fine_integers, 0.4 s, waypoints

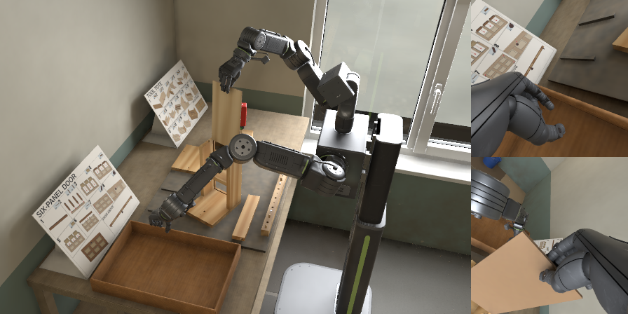R 474 57 1338, 24 7 -97, 31 94 15, 0, tips 12 35 103, 19 45 104, 5 45 103, -9 36 47, -19 35 43. L 616 381 920, 0 0 -100, -86 50 0, 14, tips 13 -21 104, 12 -58 105, 5 -37 62, -8 -33 55, -18 -33 50. Base. Camera 43 1509 2134, 21 -78 -58, -96 -27 2
47427,5688,133809,4872,28729,1637,0,1243,3540,10300,1914,4514,10364,518,4527,10344,-870,3574,4719,-1881,3535,4284,61552,38144,92041,15646,-27207,31,1393,1263,-2073,10405,1242,-5785,10534,496,-3668,6192,-802,-3346,5536,-1825,-3326,5041,0,0,0

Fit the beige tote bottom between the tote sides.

47500,5741,133957,5013,28800,1549,0,1805,7477,7332,1422,2081,8708,309,2346,8845,-875,3580,4698,-1841,3518,4324,61605,38136,92017,15643,-27205,21,1331,1231,-2088,10404,1218,-5770,10532,488,-3693,6204,-801,-3347,5543,-1816,-3327,4989,-22,0,3
